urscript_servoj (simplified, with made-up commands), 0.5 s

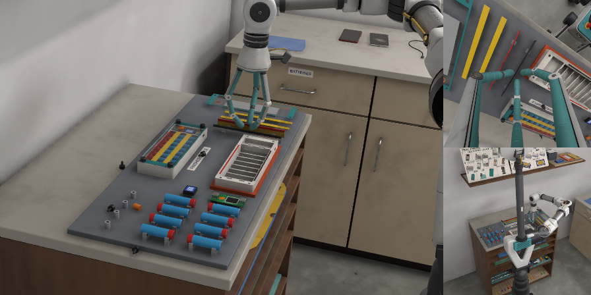R joints 124 68 -123 91 -80 83 108, 536 -398 53, 0 0 -100, -4 100 0, 18, tips 0 -15 199, 13 8 200, -13 8 200. Torso joints 272. Base. Camera 109 1169 757, 27 -86 -43, -94 -33 7
servoj([2.1613, 1.1784, -2.1397, 1.5913, -1.3976, 1.4484, 1.8773])
rq_move(229)
set_thumb([0.000, -0.015, 0.199])
set_index([0.013, 0.008, 0.200])
set_middle([-0.013, 0.008, 0.200])
set_torso([0.272])
set_base([0.000, 0.000, 0.0000])

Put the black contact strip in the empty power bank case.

servoj([2.1357, 1.1719, -2.1441, 1.5867, -1.4080, 1.4263, 1.8798])
set_thumb([0.000, -0.015, 0.200])
set_index([0.014, 0.008, 0.200])
